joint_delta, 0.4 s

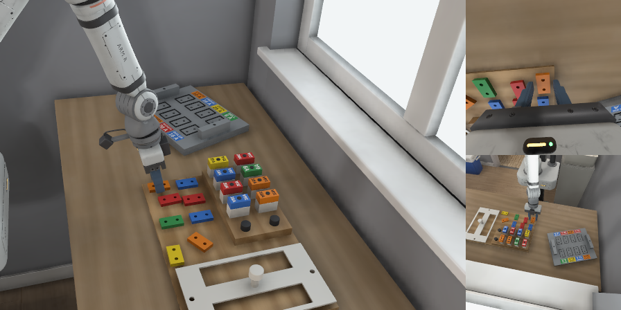R joints -14 33 128 -16 9 29, 497 97 29, 18 0 -98, 0 100 0, 40. Torso joints 503. Camera 309 -837 776, 31 76 -57, 94 -32 7

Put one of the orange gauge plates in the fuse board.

R500507500488493512496
